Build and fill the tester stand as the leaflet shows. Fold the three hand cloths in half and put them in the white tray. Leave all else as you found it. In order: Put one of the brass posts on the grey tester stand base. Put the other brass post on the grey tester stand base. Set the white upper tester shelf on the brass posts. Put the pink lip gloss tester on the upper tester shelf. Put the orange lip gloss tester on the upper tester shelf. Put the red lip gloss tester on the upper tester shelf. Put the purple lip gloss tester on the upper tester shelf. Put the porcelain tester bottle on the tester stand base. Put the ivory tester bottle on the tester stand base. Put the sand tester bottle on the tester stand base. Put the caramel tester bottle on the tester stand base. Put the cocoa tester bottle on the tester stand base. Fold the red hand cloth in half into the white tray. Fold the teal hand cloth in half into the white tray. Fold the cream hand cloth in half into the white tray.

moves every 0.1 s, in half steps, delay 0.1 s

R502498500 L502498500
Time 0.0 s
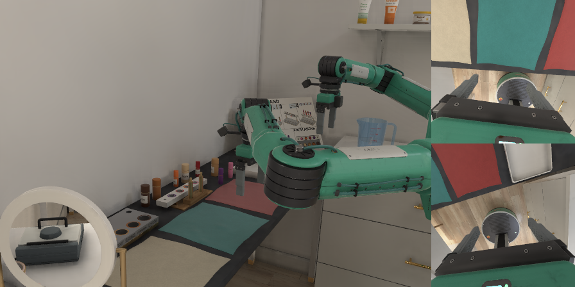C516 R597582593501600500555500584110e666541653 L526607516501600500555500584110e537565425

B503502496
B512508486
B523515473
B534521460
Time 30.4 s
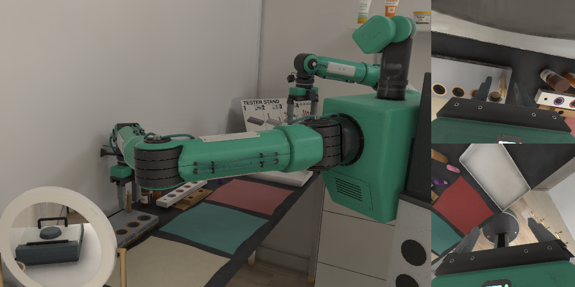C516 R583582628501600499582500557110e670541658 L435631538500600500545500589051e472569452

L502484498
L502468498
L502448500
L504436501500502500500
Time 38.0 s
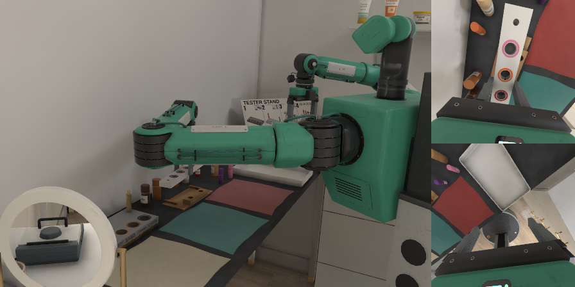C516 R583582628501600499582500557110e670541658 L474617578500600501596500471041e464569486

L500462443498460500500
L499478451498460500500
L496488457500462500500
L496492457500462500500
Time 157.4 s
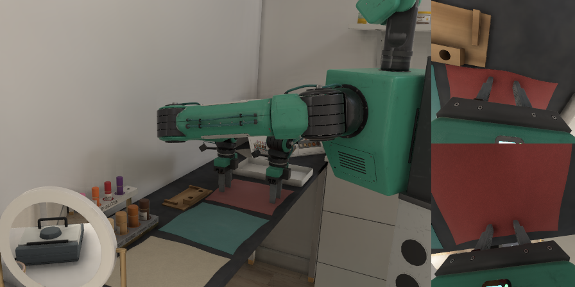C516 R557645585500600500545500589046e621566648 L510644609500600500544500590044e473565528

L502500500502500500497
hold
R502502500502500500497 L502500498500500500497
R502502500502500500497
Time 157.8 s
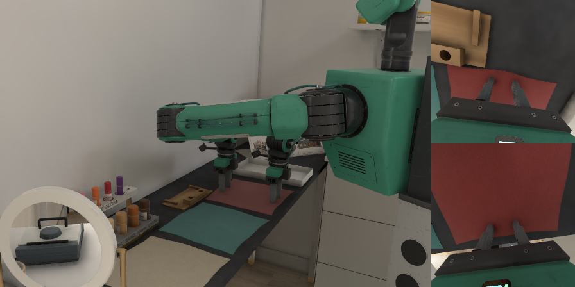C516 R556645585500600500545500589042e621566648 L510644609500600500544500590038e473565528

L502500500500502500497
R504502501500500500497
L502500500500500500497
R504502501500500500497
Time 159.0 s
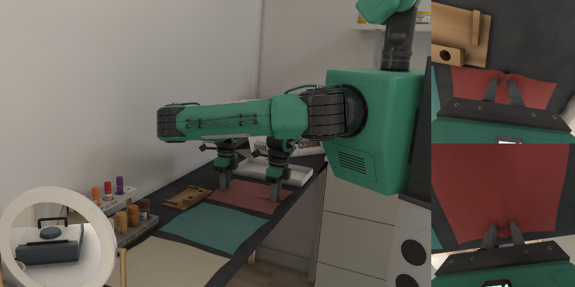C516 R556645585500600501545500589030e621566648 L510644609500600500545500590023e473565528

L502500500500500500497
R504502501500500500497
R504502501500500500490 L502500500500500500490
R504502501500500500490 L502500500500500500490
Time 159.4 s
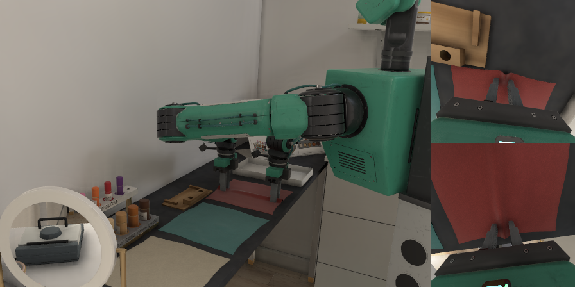C516 R556645585500600500544500590019e621566648 L510644609500600500545500590012e473565528

R504502501500500500491 L502500500500500500494
R504502501500500500492 L502500500500500500494
R504502499500500500495
hold
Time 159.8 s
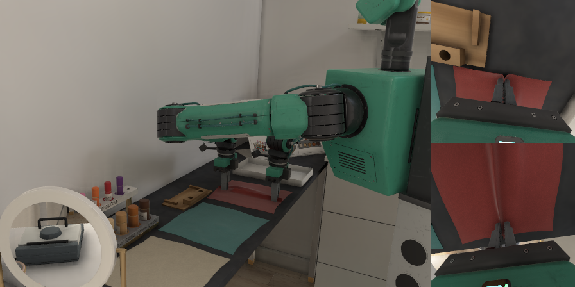C516 R556645586500600500545500589003e621566648 L510644609500600500545500590003e473565528

hold
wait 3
R502494498 L500494500e500492502
R502486498 L500486500
R502478498 L502476500
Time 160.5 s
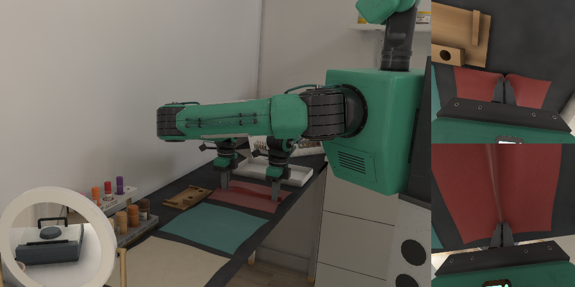C516 R556643586500600500545500590003e621565648 L510643609500600500545500590003e473563528

R504470499 L502468498
R504460499 L500458498
R502454498 L500454500
R502450498 L500450500
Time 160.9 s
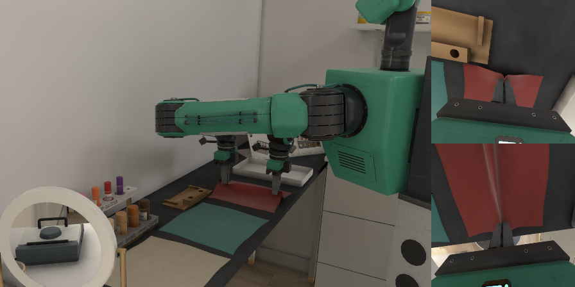C516 R556636586500600500545500590003e621561649 L510635609500600500545500590003e472560527

R504450499 L502448500
R504448499 L500448500e498470502
R504450499 L500450498e496472497
R502450500 L500448500
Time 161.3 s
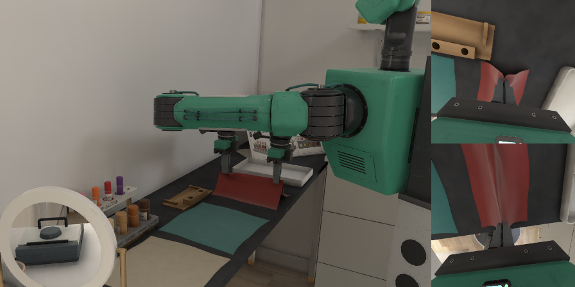C516 R557625586499600500545500590003e622554650 L510625609500600500545500590003e471554526

R502452498 L502452500
R502454498 L502454500
R504460499 L500458500
R504464499 L500462500
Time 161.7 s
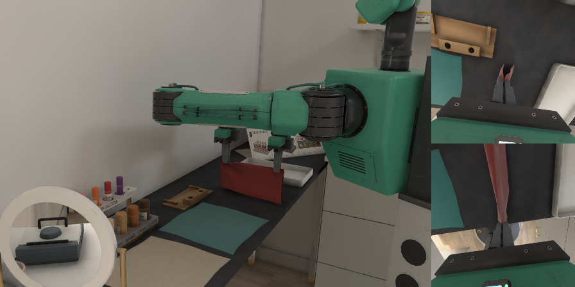C516 R557616586500600500545500590003e622549650 L510615609501600500545500590003e470550526

R502468498 L500468500
R502474498 L502474500
R502478498 L502478500
R504482501 L500482500
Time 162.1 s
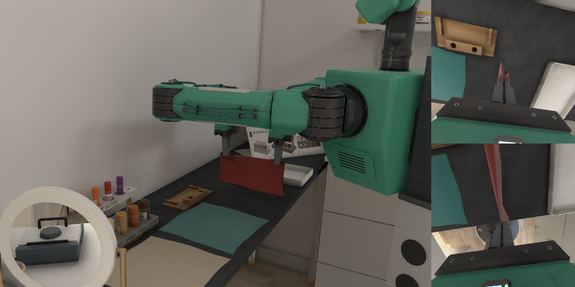C516 R556610585500600500544500590003e622546650 L510609609501600500545500590003e470548525

R504486501 L500486500
hold
hold
hold
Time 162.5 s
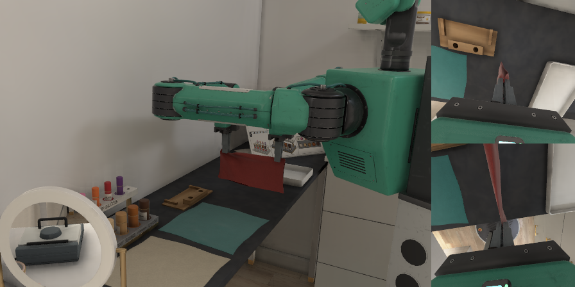C516 R557608586500600500544500590003e623545650 L510608609501600500545500590003e470548525

hold
hold
hold
L502498500
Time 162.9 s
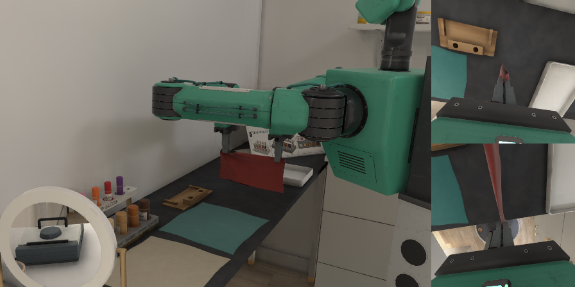C516 R557608586500600500545500590003e623545650 L510608609501600500545500590003e470548525

hold
hold
hold
B500500492
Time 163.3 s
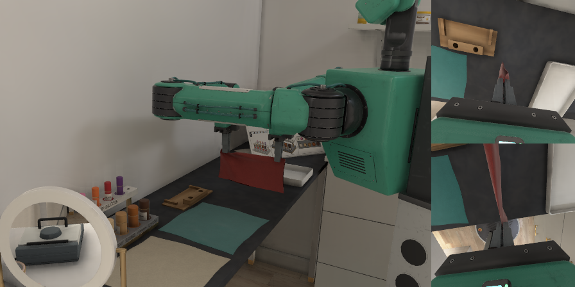C516 R557608586500600500545500590003e623545650 L510608609501600500545500590003e470547525

B500500477
R504498499 B500500459
R506498501500500500500 B500500446
B500500440
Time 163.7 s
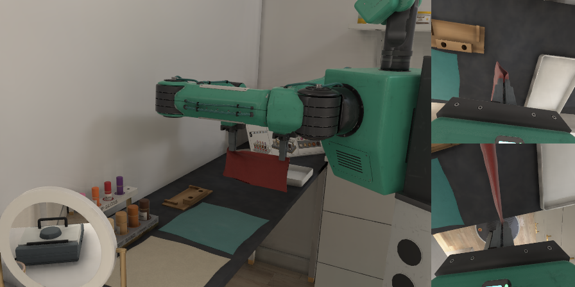C516 R567608594500600500556500583003e638545650 L524608624501600500556500583003e473547543

B500500442
R501500496 B500500449
B500500463
B500500481
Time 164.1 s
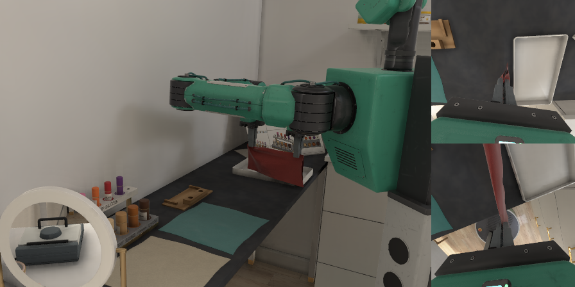C516 R578608601500600500566500575003e658545646 L539608636500600499566500575003e479548565

hold
hold
hold
hold
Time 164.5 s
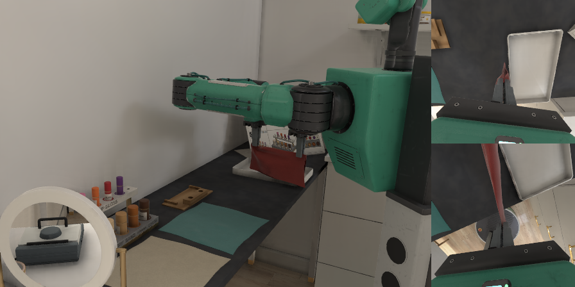C516 R579609601500600500567500575003e659545646 L540608636500600500567500575003e480548566

hold
L502498498
hold
hold
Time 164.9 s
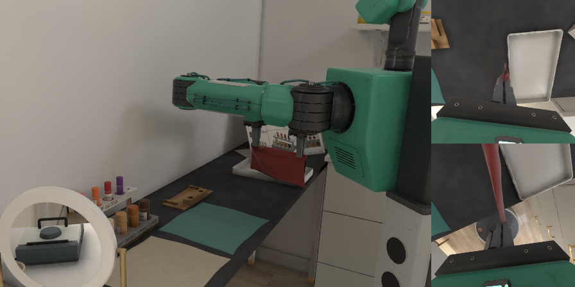C516 R579609601500600500567500575003e659545646 L540608636500600500567500575003e480548566

hold
hold
hold
hold
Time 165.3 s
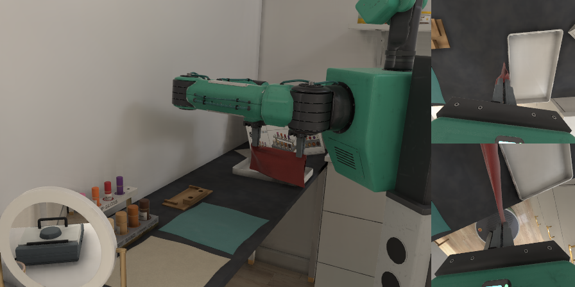C516 R579609601500600500567500575003e659545646 L540608636500600500567500575003e480548566

hold
hold
hold
hold
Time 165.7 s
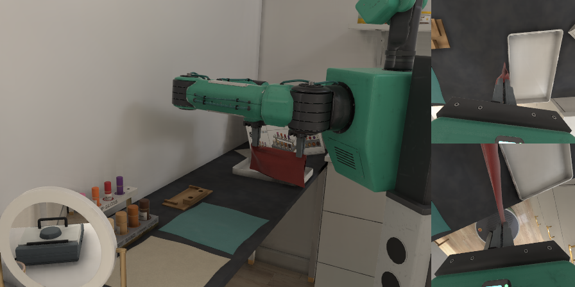C516 R579609601500600500567500575003e659545646 L540608636500600500567500575003e480548566

hold
hold
hold
hold
hold
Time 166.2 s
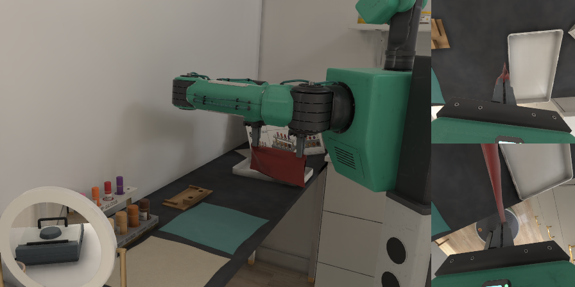C516 R579609601500600500567500575003e659545646 L540608636500600500567500575003e480548566

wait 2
R501498508500498500500 L499498504500498500500
R501498518500494500500 L494498511500494500500
R502498531500490500500 L489498519500490500500
R500496540500488500500 L488498525500488502500
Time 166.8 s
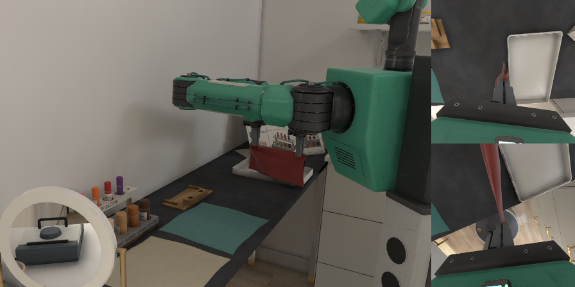C516 R578608605500600500563500577003e661545646 L538608639501600499564500577003e480548567

R499496548500486500500 L485496530500486502500
R498496552500484500500 L483496532502484500500
R498498554500484500500 L481496532502484500500
R498496554500484500500 L482498530502484502500
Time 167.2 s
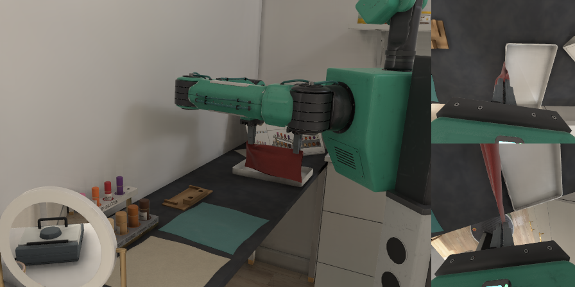C516 R578608615500600500556500583003e665545647 L535608645501600500556500583003e482548569

R499496550500486500500 L483498530500486502500
R500498544500488500500 L486498526500488500500
R501504533500490500500 L489502521502490500500
R503510523502494500500 L494510513502492500500
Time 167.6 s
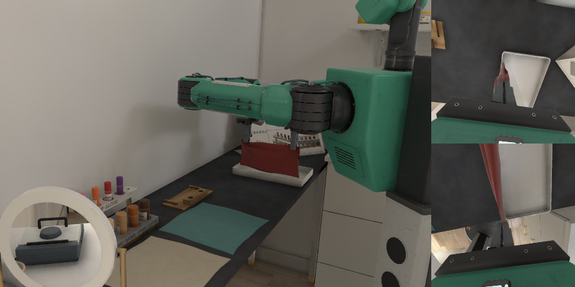C516 R577608626500600499546501589003e667546647 L531608651500600500546500589003e484549571

R502518512 L499518506e508502511
R503522505500498500500 L501522504
R504524503 L504522503
R506524503 L504524503
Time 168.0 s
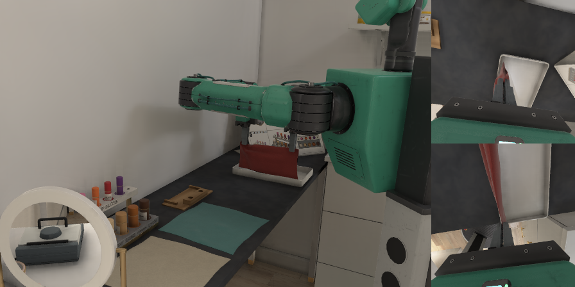C516 R577612628500600500545500590003e667549647 L531612653500600500545500589003e484550572

R507522505 L505522507
R509520509 L509520509
R512516516 L510516514
R514514518 L512514518
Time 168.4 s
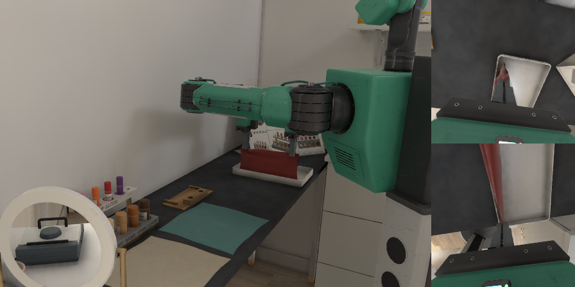C516 R578617630500600500545500590003e669551648 L532617655500600500545500589003e486552574

R512512518 L511512520
R512514516 L512512518
R512516516 L512514516
R512516516 L510516516
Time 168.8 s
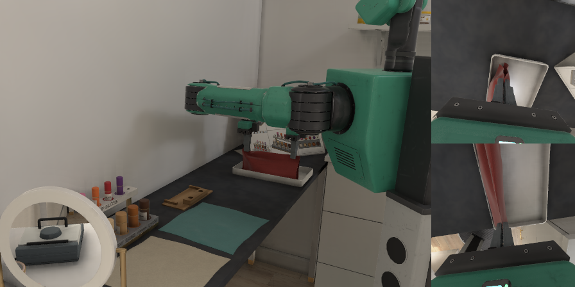C516 R580621634500600500545500590003e672553648 L534620659500600500545500589003e490554578

R510512514 L508514513
R507510509 L507510509
hold
R502500498
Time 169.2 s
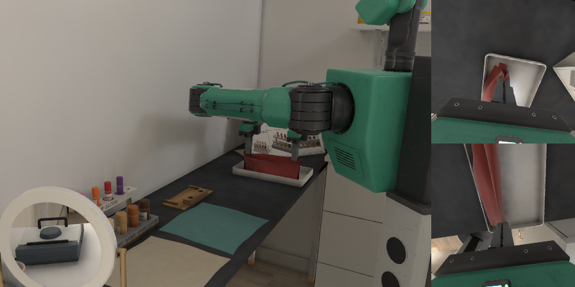C516 R582624637500600500545500589003e673554648 L535623662500600500545500589003e492556580

hold
hold
hold
hold
R505504505 L505504507
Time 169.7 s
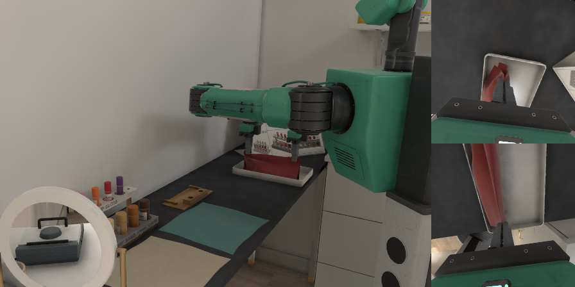C516 R582624637500600500545500590003e673554648 L535623662500600500545500589003e492556580

R508510513 L508510513
R511514520 L512514518
R515516522 L513518522
R515518522 L515518524
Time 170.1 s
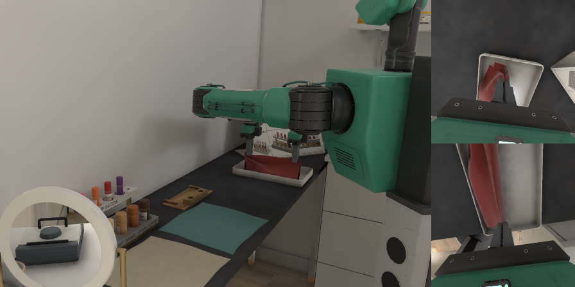C516 R584627642500600500545500589003e675556648 L538627666500600500545500589003e496558583

R515520524 L517518525
R515520524502502500500 L515518524500500502500
R515520522 L513520522
R515520522 L513522522
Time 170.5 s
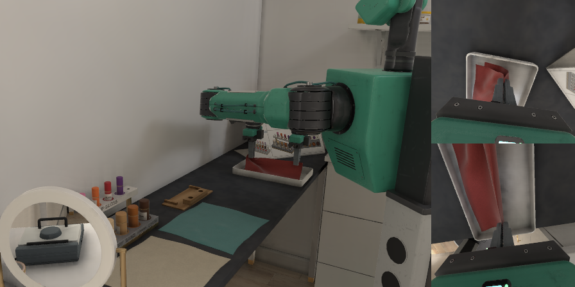C516 R586632647500600500545500589003e678558648 L540631671499600499545501589003e502561588

R513522522 L513524520
R513524520 L513522520
R513524520 L511522520e534512517
R512522518 L510524518e534512517
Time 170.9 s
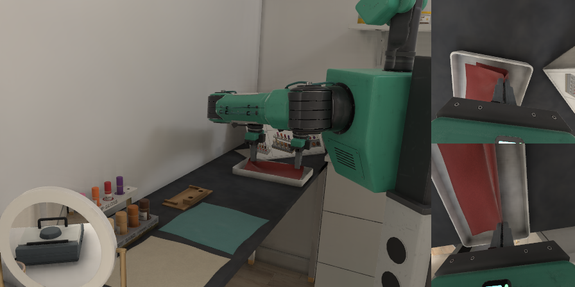C516 R589637652500600500545500589003e680560647 L543636676499600499545501589003e508564591

R510522516 L510524516e532516515
R507520509 L507520509e526516514
R505514507 L505512507
L502506502
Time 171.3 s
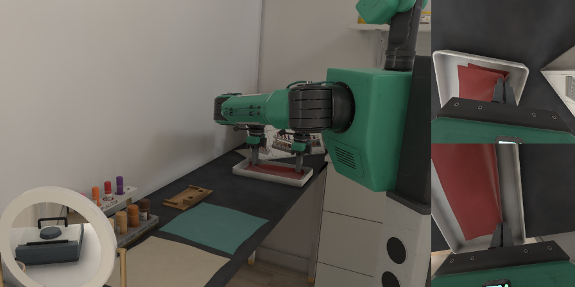C516 R590641655500600500545500589003e680562647 L544641679499600500545501589003e513566594

hold
hold
R502498500 L502500500
R502498502 L503500505
R503496505 L505500507
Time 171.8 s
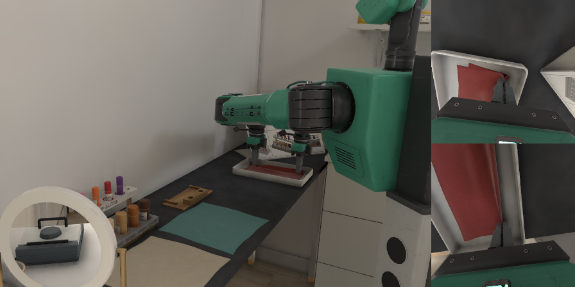C516 R591642655500600500545500589003e681562647 L544641680499600500545501589003e514566594

R505496505 L507498509
R505496505 L507498509
R504496503 L505498507
R502496500 L504498503
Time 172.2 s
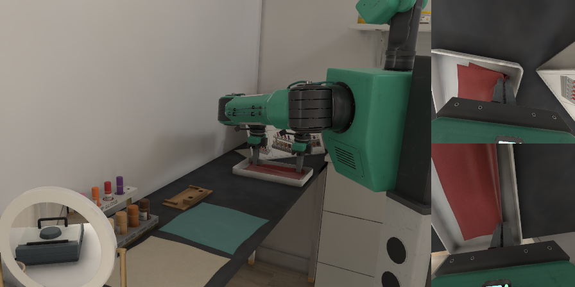C516 R591641656500600500545500589003e681562647 L546641682499600500545501589003e517566596

hold
hold
R500496500500500498500
R500490500505500497500 L498490498505500497500
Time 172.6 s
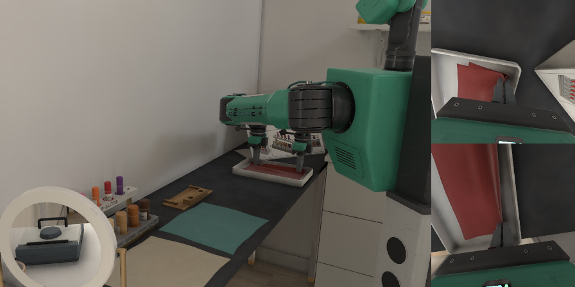C516 R591641657500600500545500589003e681562647 L546641682499600500545501589003e517566596

R500482498509500495500 L499482496511500494500
R500472498515498492500 L497470493518500490500
R500464498520498489500 L497460493522500489500
R500460498524500487500 L495456493524500487500
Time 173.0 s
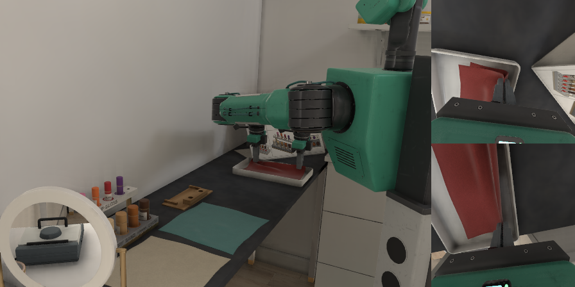C516 R591636657505599511544488589003e678557648 L546635682505599511545488589003e507565590

R500460498524500485500 L497458493524500485500e447490464
R500462498526500486500 L497462493524500485500
R499464496526500486500 L499464496526500486500
R499468494524500485500 L499466494526500486500
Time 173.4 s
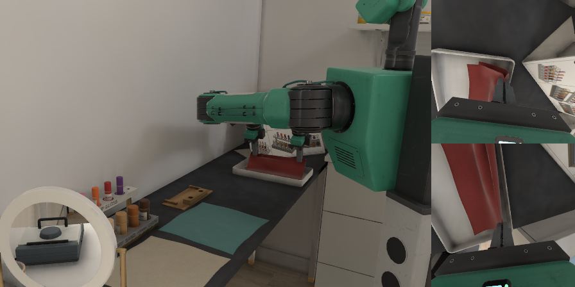C516 R591628657516594529542467584003e672549648 L545628681515594529542467584003e495563582

R499466494526500486500 L499464496526500488500
R499466494526500486500 L499464496526498488500
R499464494526500488500 L499464494526500486500
R501466494524500487500 L499464494526500486500
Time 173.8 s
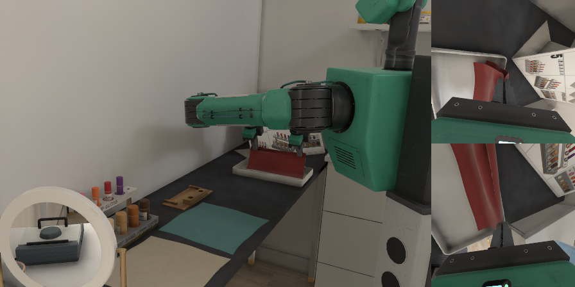C516 R591621656525585547537447576003e663543647 L544621680524585547538447576003e487565573

R499466494524500487500 L499466494524500487500
R501470494522500489500 L501468494522500489500e478506471
R501474496518500490500 L501474496518500490500e483504477
R503482496513502492500 L503480496513500492500e490502486
